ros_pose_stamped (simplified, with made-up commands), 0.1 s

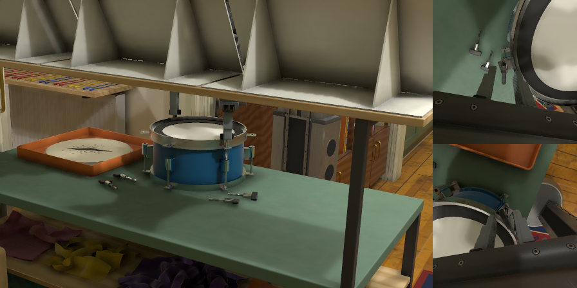R 420 -130 978, 0 0 -100, -81 -59 0, 30. L 520 150 978, 0 0 -100, -77 -64 0, 30. Base. Camera 1732 1101 1386, -75 -61 -27, -64 77 3
right_pose: {position: {x: 0.4199, y: -0.1298, z: 0.9783}, orientation: {x: 0.891, y: -0.455, z: 0.000, w: 0.000}}
right_gripper: {position: 0.0302}
left_pose: {position: {x: 0.5202, y: 0.1502, z: 0.9784}, orientation: {x: -0.906, y: 0.423, z: -0.001, w: 0.000}}
left_gripper: {position: 0.0303}
base: {forward: 0.0000, left: 0.0000, turn_left: 0.000}

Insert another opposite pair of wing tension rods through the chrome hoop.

right_pose: {position: {x: 0.4200, y: -0.1297, z: 0.9842}, orientation: {x: 0.891, y: -0.455, z: -0.001, w: 0.000}}
left_pose: {position: {x: 0.5205, y: 0.1503, z: 0.9843}, orientation: {x: -0.906, y: 0.424, z: -0.001, w: 0.000}}
base: {forward: 0.0000, left: 0.0000, turn_left: 0.001}
